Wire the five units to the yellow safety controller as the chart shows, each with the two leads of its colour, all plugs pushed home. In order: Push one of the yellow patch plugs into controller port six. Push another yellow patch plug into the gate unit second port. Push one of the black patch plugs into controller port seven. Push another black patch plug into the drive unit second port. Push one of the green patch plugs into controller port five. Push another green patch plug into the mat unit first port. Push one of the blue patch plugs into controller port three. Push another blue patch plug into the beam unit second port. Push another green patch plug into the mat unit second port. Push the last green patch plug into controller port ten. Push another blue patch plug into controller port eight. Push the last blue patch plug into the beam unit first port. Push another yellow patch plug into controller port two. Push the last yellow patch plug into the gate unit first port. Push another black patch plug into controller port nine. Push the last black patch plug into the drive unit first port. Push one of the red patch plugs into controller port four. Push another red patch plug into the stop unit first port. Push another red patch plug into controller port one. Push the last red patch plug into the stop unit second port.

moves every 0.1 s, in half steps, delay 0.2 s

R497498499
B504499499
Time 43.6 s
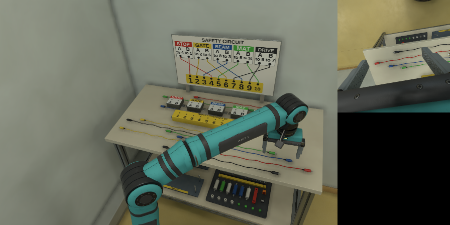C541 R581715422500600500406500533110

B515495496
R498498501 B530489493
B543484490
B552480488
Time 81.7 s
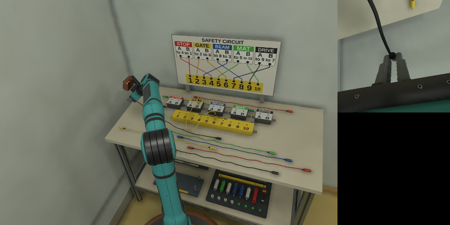C541 R409741569434567533454499411012

R639482470469592472500
R642492470464592474500
R643496469461592479500
R644498469459592484500
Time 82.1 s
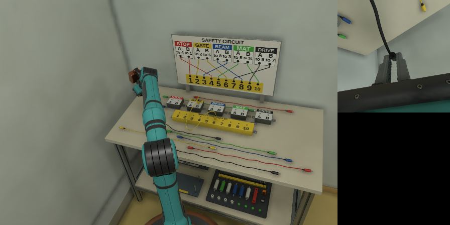C541 R426730565460580545424498436012

R643500469457594489500
R644500470457594492500
R642500469456594499500
R643500469454592505500
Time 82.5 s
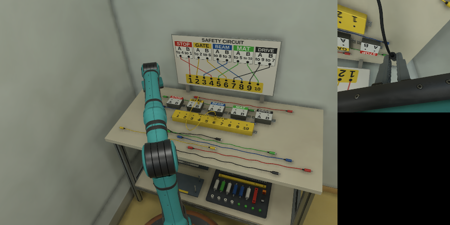C541 R450730560492592538401498485012

R641500467455592511500
R642500467457592516500
R641500467461592521500
R641500468464592525500
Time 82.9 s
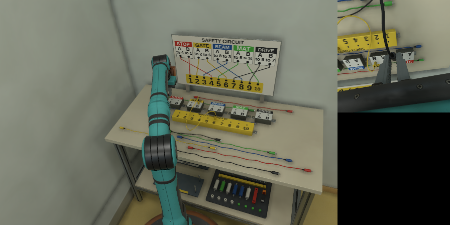C541 R472730556504599516406498534012

R643500468467590530500
R642500468470590535500
R641500467476590540500
R641502468482592541500
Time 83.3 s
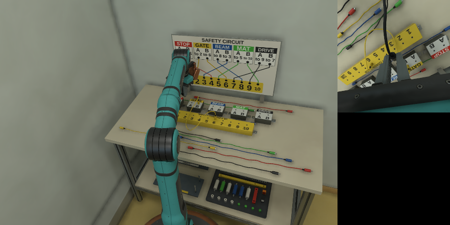C541 R493730551494600496434499575012

R641512468487592543500
R642524469490590543500
R639546469498590545500
R634570470503590543500
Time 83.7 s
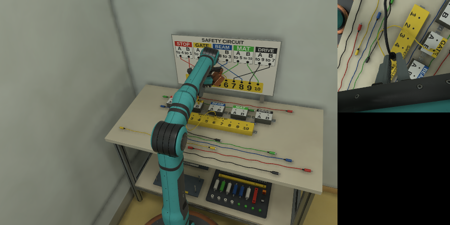C541 R515730547470595494477499597012

R616590473508586540500
R592600478511580535500
R560606485511566528500
R535606491509548518500
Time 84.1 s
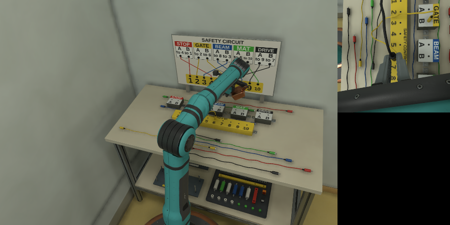C541 R536739542450585513525499597012

R515598495505530511500
R505584497
R501560497
R497536499
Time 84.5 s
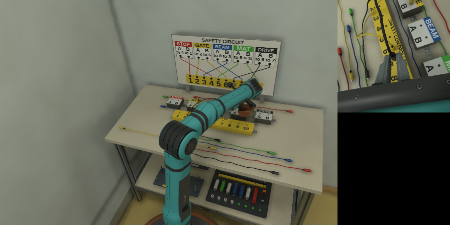C541 R544756541446577533552500585012

R497516499
hold
hold
hold
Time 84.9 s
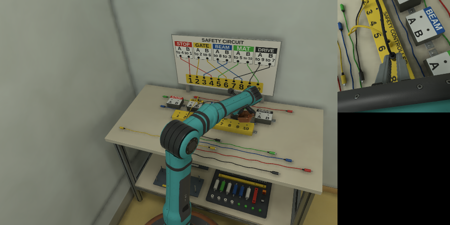C541 R544764541446576535555500584012

hold
hold
R497498499
R494498499
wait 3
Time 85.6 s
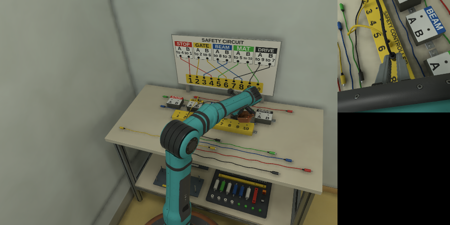C541 R544764541446577535555500584012

hold
R497514499
R496528501
R497536502
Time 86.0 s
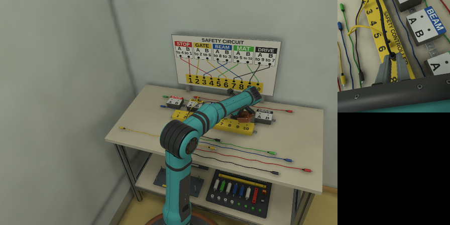C541 R544764541446577535555500584012

R498534501
R497530499
R499526498
R497526499
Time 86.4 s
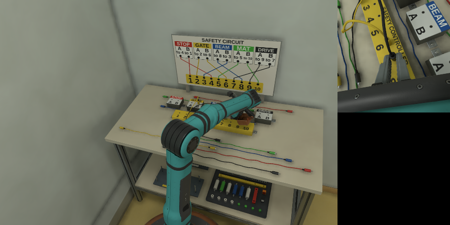C541 R544769541446577535555500584012

R499526498
R497526499
R497526499
hold
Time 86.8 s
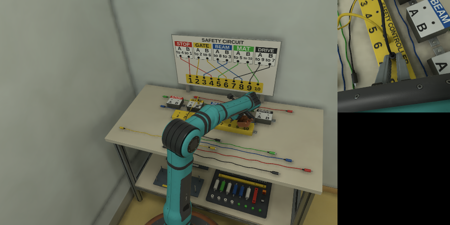C541 R544773541446576536555500584012

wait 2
R497506499
R497498499498500497510
R497496499498500497508
hold
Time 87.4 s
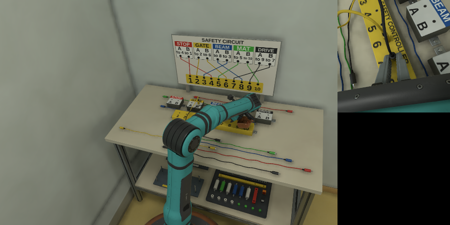C541 R544774541445576536555500584012

hold
hold
R501494497
R504488495
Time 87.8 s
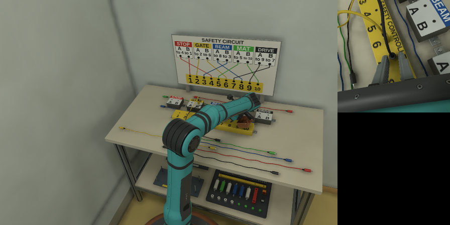C541 R543774541446576535555500584020

R512476490
R522462483
R532446476
R536432474
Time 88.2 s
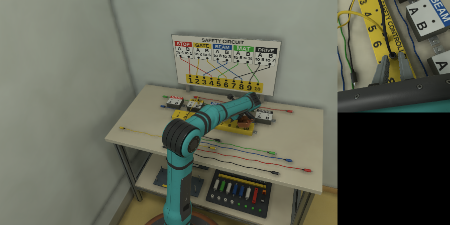C541 R544773541446577535555500584020

R532420476
R524414482
R511412488498500497500
R500416488495498492500
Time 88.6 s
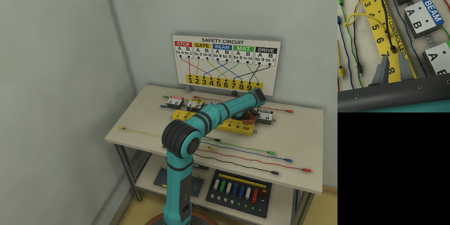C541 R549764537446577535555500584020

R482430483486496478500
R464448478476494463500
R446468468467492445500
R433482462459490431500
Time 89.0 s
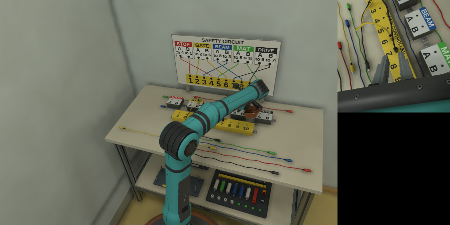C541 R551751535449580533554500584020

R428492455454490422500
R426494454452488417500
R426498453454488413500
R425504453455488413500
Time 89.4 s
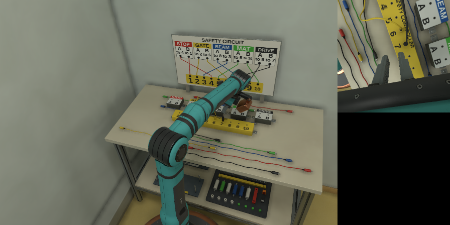C541 R542748530476596513550501586020

R427518453457488412500
R429536456458488411500
R438560462461488414500
R447578468465488419500
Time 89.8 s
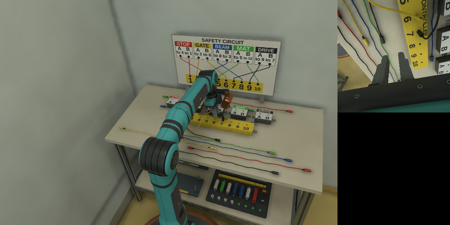C541 R530749523521597489545501589020

R463590478471490434500
R476594487480492450500
R490586491486496469500
R495576493493498483500
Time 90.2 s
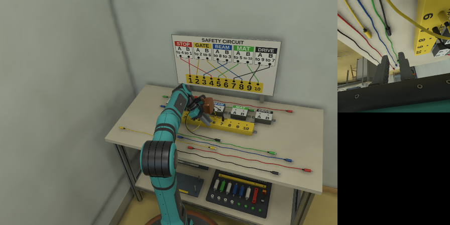C541 R522758518557578475540500591020

R498554496
R498534496
hold
hold
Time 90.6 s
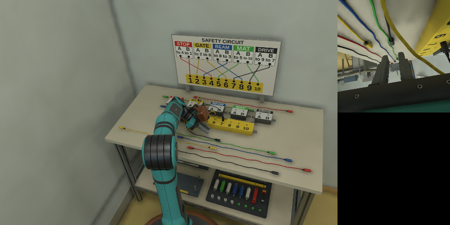C541 R520773517571564471538500592020

hold
hold
hold
hold
R501498497
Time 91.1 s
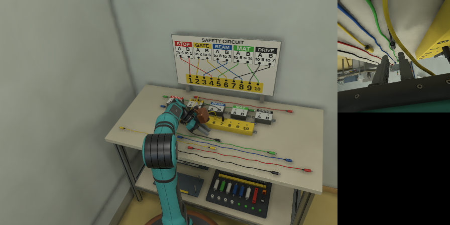C541 R520775517571564471538500592020

R503500497
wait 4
R502498499500504500500
R506498500500510500500
R516506498500520500500
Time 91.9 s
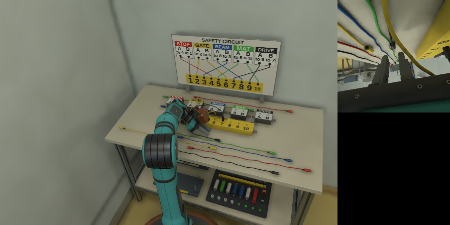C541 R520775516571564471538500592020

R526514495500530500500
R537526485500528500500
R545536479500522500500
R546540472500514500500
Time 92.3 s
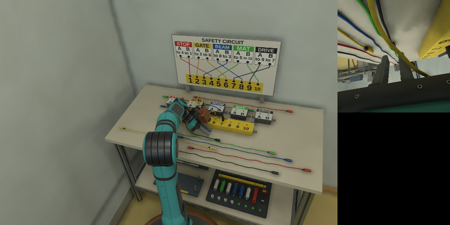C541 R522776516568564465545500589020

R543538471
R533528481
R525518491
R518508502
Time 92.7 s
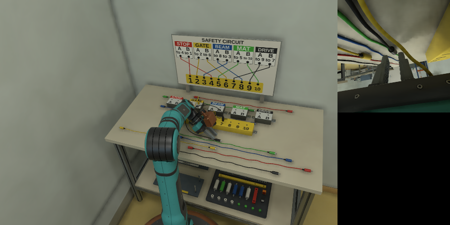C541 R528781514564564459554500584020

R515504512
R512502514
R509502511
R505502504
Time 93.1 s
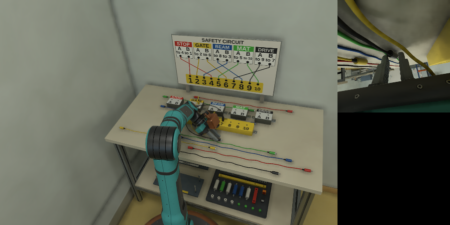C541 R533784513564564458555500584020

R503502501
hold
hold
hold
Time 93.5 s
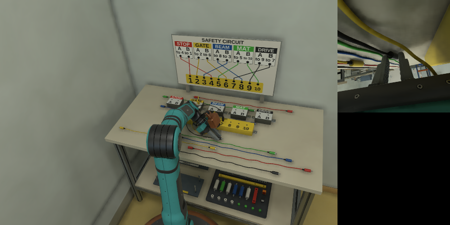C541 R534785514564564458555500584020

hold
hold
hold
hold
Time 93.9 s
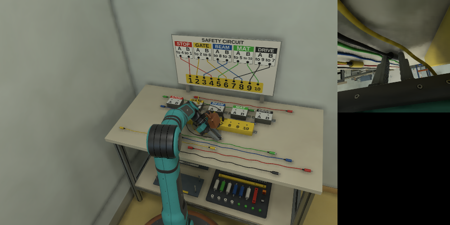C541 R534785514564564458555500584020

hold
hold
hold
R499498498500500500480
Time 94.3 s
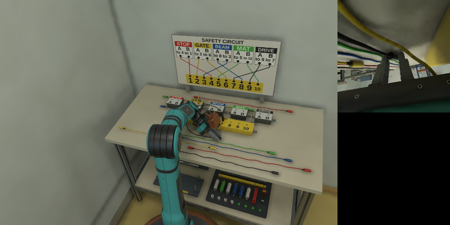C541 R534785514564564458555500584020

hold
hold
hold
hold
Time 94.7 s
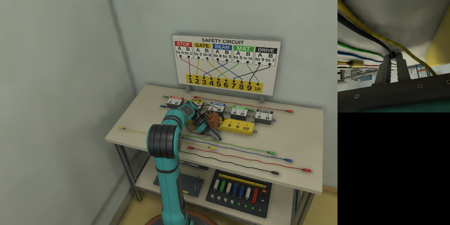C541 R534785514564564458555500584013

R499494498
R499484498
R499466498
R501448497
R501434497
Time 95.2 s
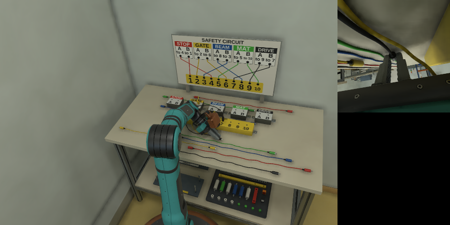C541 R534784514564564458555500584013

R501424497
R502416499
R502408499
R504400499501500502500
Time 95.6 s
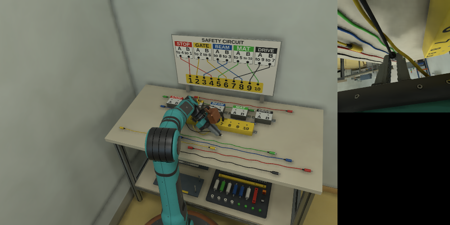C541 R534775514564564458554500584013

R512396504503502505500
R536398512511504517500
R566406524521508529500
R602426535533512546500
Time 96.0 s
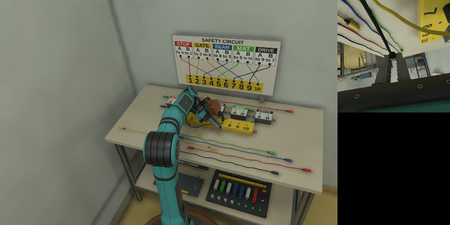C541 R535760515563566459555500584013

R631446547543516556500
R650468553550518565500
R660482559556520566500
R665490559560520567500
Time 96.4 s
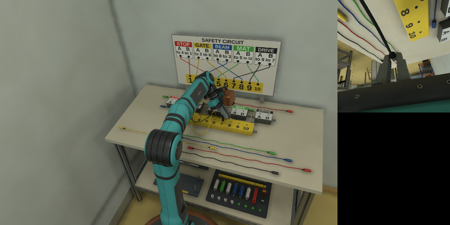C541 R549749520542585467560501580013

R669494564565520566500
R671496563568520566500
R671498563569520564500
R666508560569522564500
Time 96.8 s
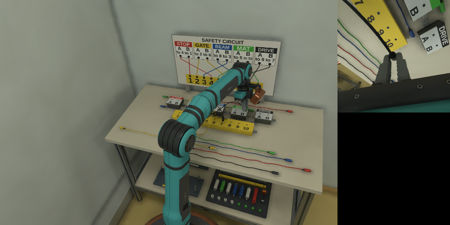C541 R574748530505600494568501573013

R654522557570522560500
R626544547564520554500
R594564535555516543500
R556572521540512531500
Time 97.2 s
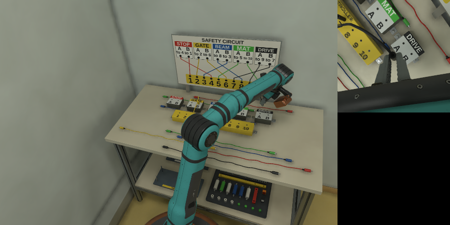C541 R600750539474592530576500565013

R527572511526508519500
R508556503
R499538502
hold
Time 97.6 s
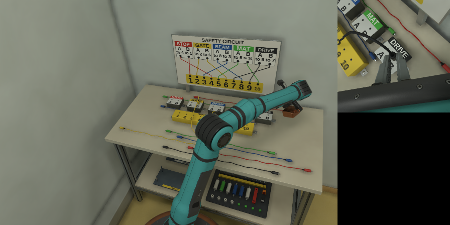C541 R610760543462578550580500560013

hold
R498502499
hold
R498498499
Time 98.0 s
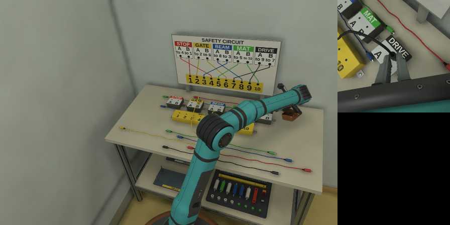C541 R610764543461576552580500560013

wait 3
R496496499
R494496501
hold
hold
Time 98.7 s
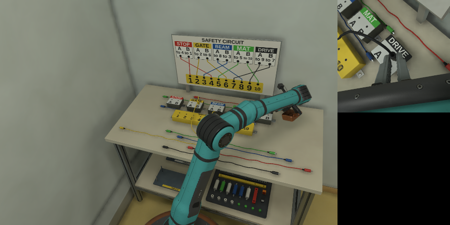C541 R610764543461577551580500560013

hold
R497512498
R496528499
R497538500
R497536500
